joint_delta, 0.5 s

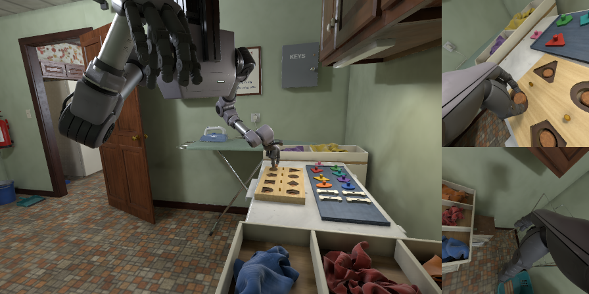R joints 36 42 127 48 -115 26, 487 -386 488, 0 0 -100, 100 0 0, 96, tips 15 -12 123, 26 105 124, 5 106 125, -16 106 122, -40 102 103. L joints -55 18 121 -22 -86 127, 60 445 72, 0 2 -100, 31 -95 -2, 14, tips 15 -25 125, 22 -63 126, 5 -44 67, -12 -41 60, -27 -39 54. Torso joints 792. Base. Camera 797 -548 460, -75 62 -22, 64 76 -5

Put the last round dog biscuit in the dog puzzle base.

R500500501499500500500 L498518464537495566486t501494499i500505499m500500500r500500500l500500501 B500500500
